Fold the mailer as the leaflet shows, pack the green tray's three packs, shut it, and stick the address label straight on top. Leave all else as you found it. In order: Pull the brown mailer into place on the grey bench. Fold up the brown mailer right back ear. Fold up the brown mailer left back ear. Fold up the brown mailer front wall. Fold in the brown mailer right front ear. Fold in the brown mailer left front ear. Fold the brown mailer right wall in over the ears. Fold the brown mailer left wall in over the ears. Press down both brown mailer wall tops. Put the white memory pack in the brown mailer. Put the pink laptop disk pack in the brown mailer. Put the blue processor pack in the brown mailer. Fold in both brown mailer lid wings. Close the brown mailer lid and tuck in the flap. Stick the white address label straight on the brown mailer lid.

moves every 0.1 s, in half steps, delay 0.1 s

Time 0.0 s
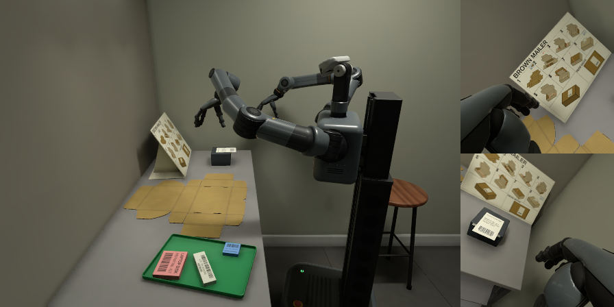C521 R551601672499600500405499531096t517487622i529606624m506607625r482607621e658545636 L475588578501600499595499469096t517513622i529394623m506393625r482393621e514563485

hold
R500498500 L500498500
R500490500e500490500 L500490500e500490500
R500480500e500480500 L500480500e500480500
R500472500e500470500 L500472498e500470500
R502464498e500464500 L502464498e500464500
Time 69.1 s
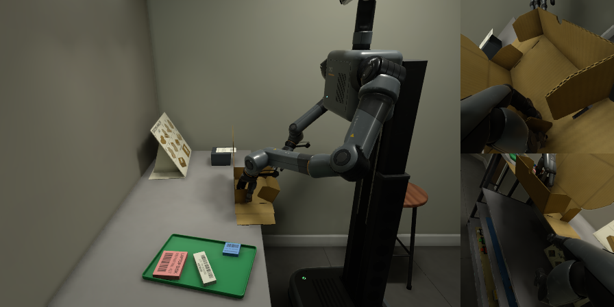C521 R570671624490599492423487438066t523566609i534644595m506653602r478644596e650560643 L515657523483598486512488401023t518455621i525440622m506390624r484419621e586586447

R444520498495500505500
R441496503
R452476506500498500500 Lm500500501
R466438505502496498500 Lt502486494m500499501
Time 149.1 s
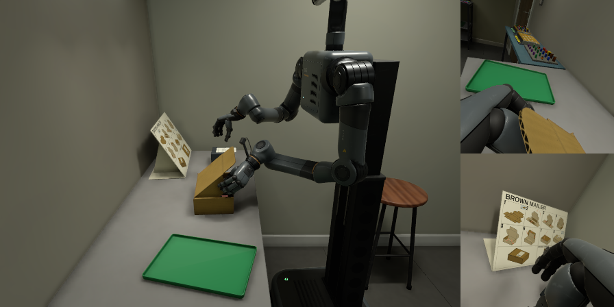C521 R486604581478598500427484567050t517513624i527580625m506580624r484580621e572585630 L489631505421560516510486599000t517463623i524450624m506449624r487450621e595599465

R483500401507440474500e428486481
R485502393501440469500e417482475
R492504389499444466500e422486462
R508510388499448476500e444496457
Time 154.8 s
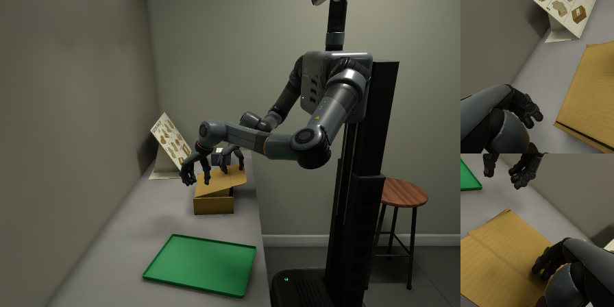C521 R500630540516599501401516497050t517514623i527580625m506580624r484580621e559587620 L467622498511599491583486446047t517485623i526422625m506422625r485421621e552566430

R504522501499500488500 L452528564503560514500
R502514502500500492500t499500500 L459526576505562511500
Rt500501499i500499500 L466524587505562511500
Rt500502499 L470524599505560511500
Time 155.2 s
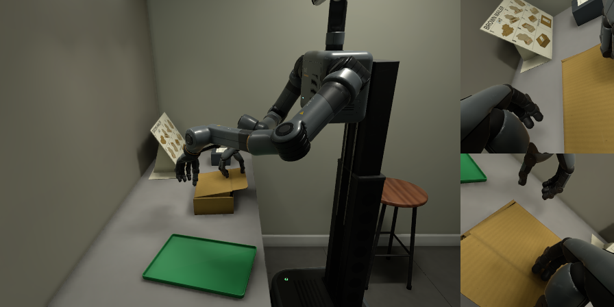C521 R501633540522597501403522497052t517512624i527581625m506580624r484580621e559587620 L457627513498600492552494415047t517485623i526422625m506422625r485421621e540565440

Rt500501500 L479528599504556509500
Ri500498500 L490546584504544507500
L505564558503528505500
L517570529
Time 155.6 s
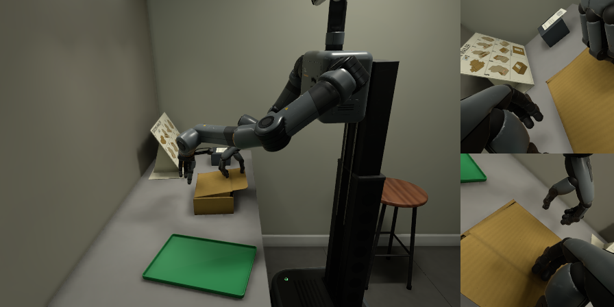C521 R501633540522598501403522497050t517513624i527580625m506580624r484580621e559587620 L453636532490599497518499402047t517485623i526422625m506422625r485421621e531564458

L522560505
L516536497500500500500
L506512499
R500500500500500498500
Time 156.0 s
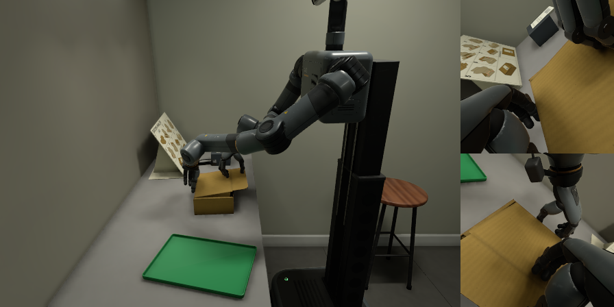C521 R501633540522597501403522497050t517513624i527579625m506580624r484580621e559587620 L456646534489599498515500401047t517485623i526422625m506422625r485421621e532569464

hold
hold
R504500499t500497500i500503500m500503500r500503500
R506500499t500492500i501510500m500509500r499509500 L504502499498502502500
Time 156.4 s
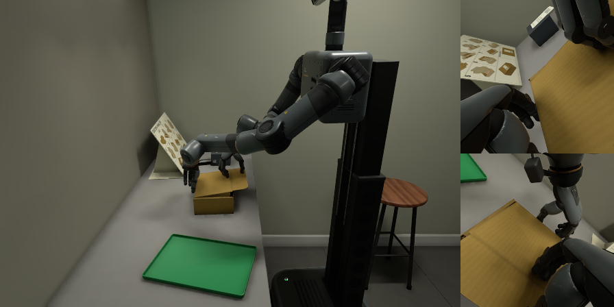C521 R501633540523597501403523497050t517513624i526579625m506580624r484580621e559587620 L456646534490599498516500401047t517485623i526422625m506422625r485421621e532569464

R508500500500500502500t500486500i502517500m500514501r499514500
R508500500t500484500i502523499m500516501r499514500
R508500500i502520498m500512500r499511500
R508500500500502500500i501506499m500511499
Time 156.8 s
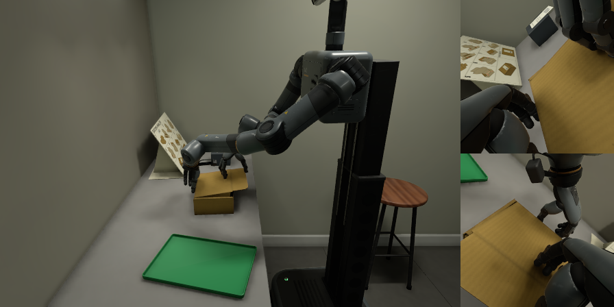C521 R503633540522598501402522497082t517498624i528600625m506594625r483595621e560587620 L456646534488599498515499401047t517485623i526421625m506422625r485421621e532569464

R508500500i500496501m500508499 Li500501500
R508500500m500506499
R506498501500500500500m500504500
R506498501m500502500
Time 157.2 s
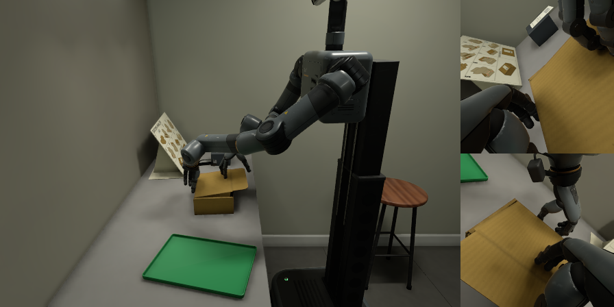C521 R504633540522598501402522498090t517495624i528600625m506602624r483599621e561587620 L456646534489599498515500401047t517485623i526421625m506422625r485421621e532569464

R508500500i500499500m500500501
R508500500501500504500m500498501
R508504500500500516500m500497501
R506508499499500531500m500496500
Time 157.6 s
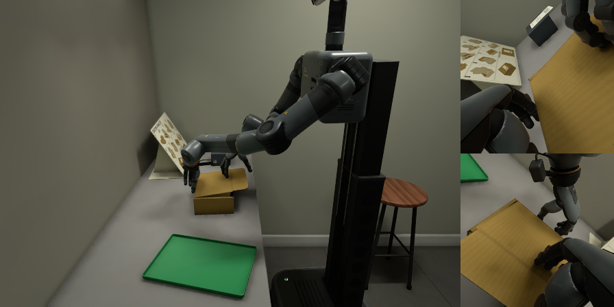C521 R505633540519598501402519498090t517494624i528599625m506603625r483599621e562588621 L456646534489599498515499401047t517485623i526421625m506422625r485421621e532569464

R506512501498500537500m500497500 L502500502
R504512501497500535500e524498517 Li500501500
R487510499498500521500m500499500e502498508
R467506497m500499500 L502500500
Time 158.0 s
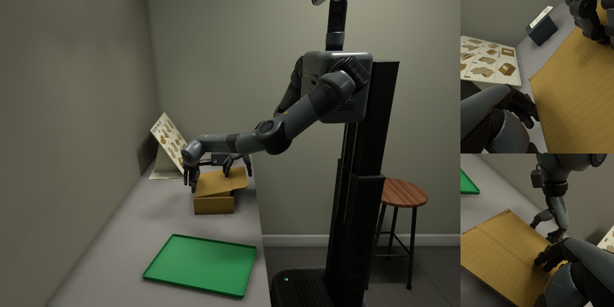C521 R505635540494600501400494498088t517494624i528599625m506600625r483599621e568588624 L456646534489599498515499401047t517485623i526422625m506422625r485421621e532569464

R471496498499500513500
R487486499500500527500
R494484501499500535500t501507502
R488488501498500537500t501509502
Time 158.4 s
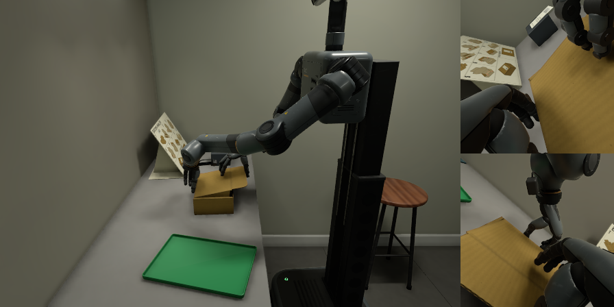C521 R501634540481598500402481498095t516487622i528599625m506599625r483599621e567588625 L456646534488599498515499401047t516485623i526422625m506422625r485421621e532569464

R469496501498500537500t501511503
R453504500499500531500t501515504e485496497
R436508500499500515500t500519505 Lt502500501
R429510503501502504500t500525506
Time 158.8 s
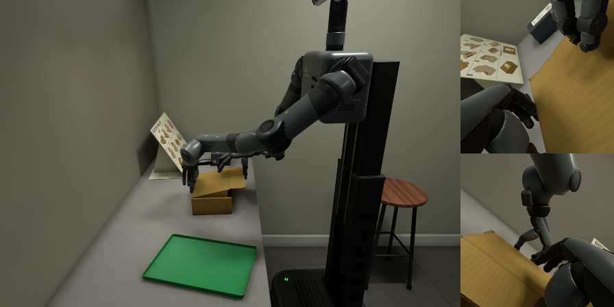C521 R496633539460592499408460497096t518479619i528599625m506599625r483599621e569588625 L455646533487599497517499401047t515485623i526421625m506422625r485421621e532569464

R464498502499502506500t499526505
R511480504501500512500t500519503 Lt503499500
R540464504501500504500
R546454504500500490500t500508501i500498500
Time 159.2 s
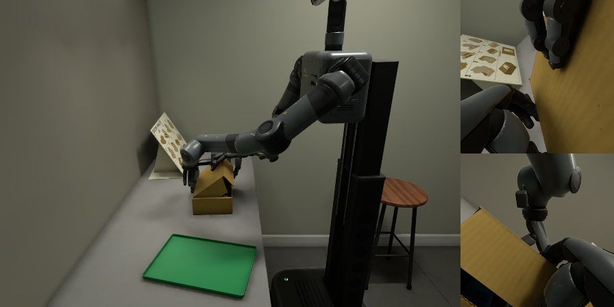C521 R491631540456590500410456497081t517503625i529600625m506600625r483599621e566587624 L456646534489599497515499401047t517485624i526422625m506422625r485421621e532569464

R533456503501500477500t499503500e502496510
R521466502501502469500t499499500e490496500
R508474500503502465500t499495500
R500478500502500463500t500490499
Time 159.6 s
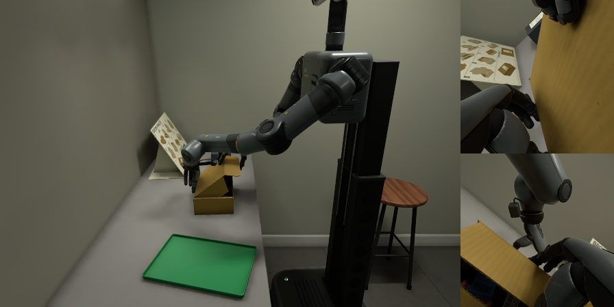C521 R499623540472596500404472498076t517506625i528598625m506599625r483599621e567587626 L456646534489599497515499401047t518485624i526422625m506422625r485421621e532569464

R496482499502498463500t500490499
R493486497501500467500
R494492499500500480500t500496499
Lt500499500
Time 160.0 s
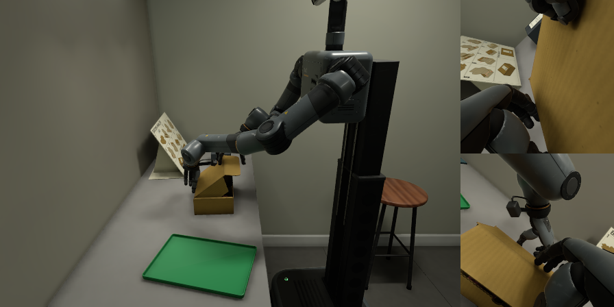C521 R498620540497600500400497498087t517495624i528598625m506599625r483599621e562587622 L456646534489599497515499401046t518485624i526422625m506422625r485421621e532569464

hold
hold
R491492498501502487500 L502500500500502500500
R483486496503504477500 L504500501500504500500
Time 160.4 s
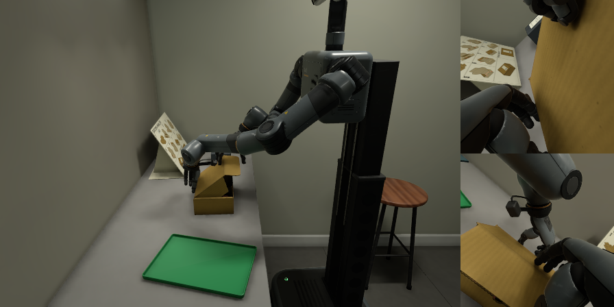C521 R498620540500600500400500498088t517494624i528598625m506599625r483599621e562587622 L457646534489599497515499401046t517485624i526422625m506422625r485421621e532569464

R472486494500502492500
R467494497499500513500
R478520501500500516500 Lt500501500
R490542502500500510500e506500507
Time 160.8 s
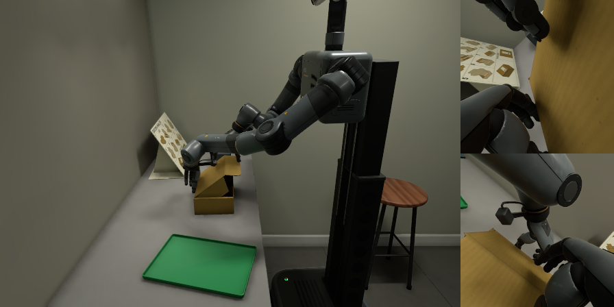C521 R492618539502600500400502499088t517494624i528598625m506599625r483599621e557587619 L457646534489599498513499401046t517484624i526422625m506422625r485421621e532569464

R488554501501500512500e508500508
R475550499500500516500
R465546499 Lt499500500
R461538500500500500500t500505501
